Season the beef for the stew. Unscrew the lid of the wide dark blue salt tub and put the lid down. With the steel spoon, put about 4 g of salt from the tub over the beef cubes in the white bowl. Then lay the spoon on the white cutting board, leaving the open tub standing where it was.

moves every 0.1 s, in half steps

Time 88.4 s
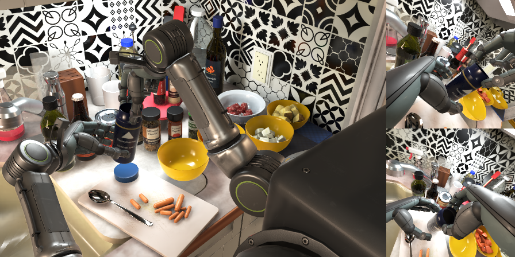C535 R465634460480598493469500595044t517523648i528584649m507585649r488551567l474550560e537640405 L454654455583543535541495409086t518496648i525392649m505393649r485392645l468391629e460650338

R569454541510506495500 L448484474
R584448555514506492500 L470488484
R592444564518506494500t503532491m500483494
R598446573520504494500
R598450580524502496500 L501498498
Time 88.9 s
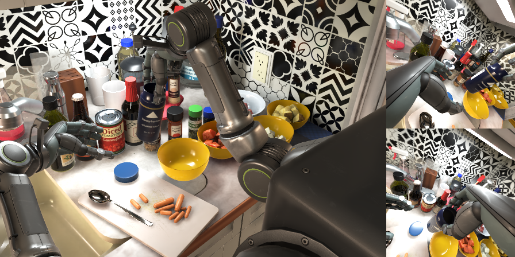C535 R480625471484599503472492596044t517523648i528584649m507585649r488551567l474550560e543639415 L447653452583542535541495409086t518496648i525392649m505393649r485392645l467390629e454648336

R599456587525502497500
R595466593526500500500
R593476596523498500500
R591488599522498502500
R589500603518498502500
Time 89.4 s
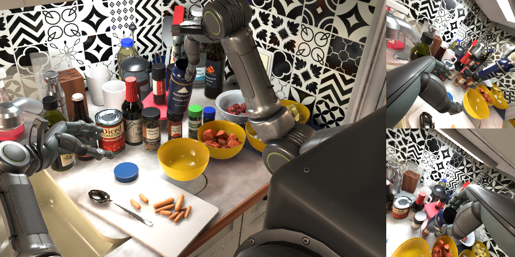C535 R498619490485597519472477593044t517523648i528584649m507585649r488551567l474550560e559640431 L447653452583543535541495409086t518496648i525392649m505393649r485392645l467390629e454648336

R588512604514498504500
R587522606507496504500
R584532604t504532491i498484496
R573538602498498503500
R557542597495498504500
